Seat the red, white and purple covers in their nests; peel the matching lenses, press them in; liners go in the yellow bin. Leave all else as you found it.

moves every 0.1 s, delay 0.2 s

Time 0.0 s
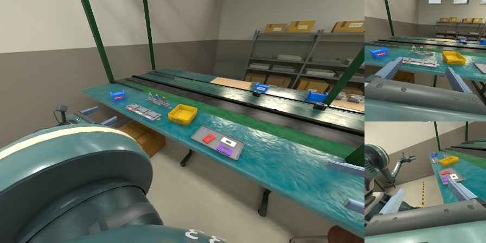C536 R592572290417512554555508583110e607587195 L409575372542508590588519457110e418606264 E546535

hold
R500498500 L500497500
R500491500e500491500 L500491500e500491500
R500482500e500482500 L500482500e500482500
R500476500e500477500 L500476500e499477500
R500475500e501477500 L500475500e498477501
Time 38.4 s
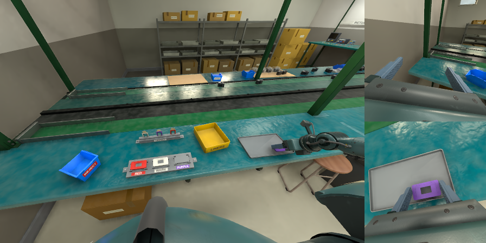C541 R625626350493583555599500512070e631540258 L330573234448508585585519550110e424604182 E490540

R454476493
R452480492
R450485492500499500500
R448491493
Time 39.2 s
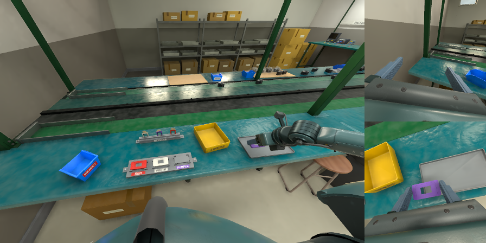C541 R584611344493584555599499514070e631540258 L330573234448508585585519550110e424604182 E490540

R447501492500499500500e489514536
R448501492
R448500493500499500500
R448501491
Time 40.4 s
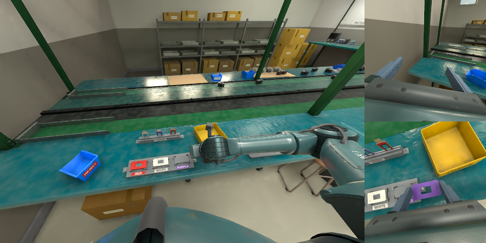C541 R516618334492584554599500516070e598564304 L330573234448509585585519550110e424604182 E490540

R484508497500499500500
R493503498
R498501499
hold
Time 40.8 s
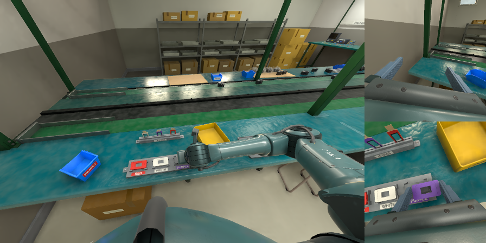C541 R506623333491583554599499516070e585570310 L330573234448509585585519550110e424604182 E490540

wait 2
R494502502
R487505504500501500500
R483506505
R484506505
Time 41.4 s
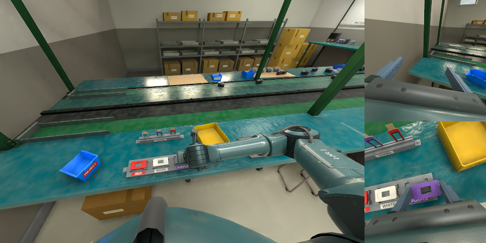C541 R505623333491583554599500516070e584571310 L330573234448508585585519550110e424604182 E490540

R489507503
R495507501
R499507500
R500505501
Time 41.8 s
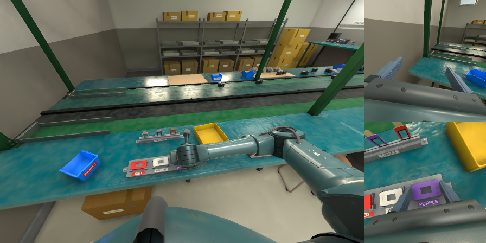C541 R498626335492584554599500515070e577573311 L330573234448508585585519550110e424604182 E490540

R500504500
hold
hold
R500502500
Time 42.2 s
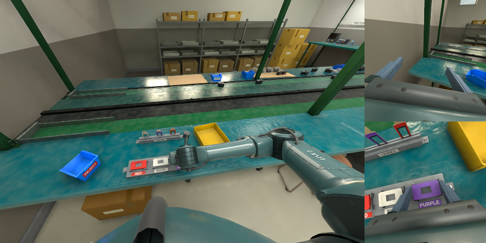C541 R498628335491583555599500516070e577574311 L330573234448508585585519550110e424604182 E490540

R501501500500501499500
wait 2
R500502500
R500502500
R500502500
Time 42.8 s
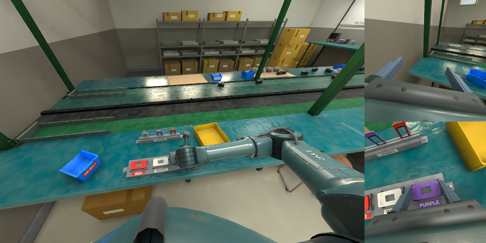C541 R498628335492583555599500515070e577574311 L330573234448508585585519550110e424604182 E490540

hold
hold
R501502500499500500510
R501502500499500500508
R500501500
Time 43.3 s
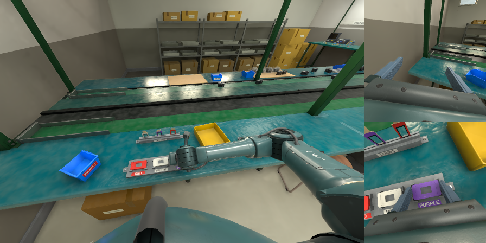C541 R498628335492583555599500515070e577574311 L330573234448508585585519550110e424604182 E490540

hold
R500496500501498499500
R500491500501495499500
R498484502501490499500
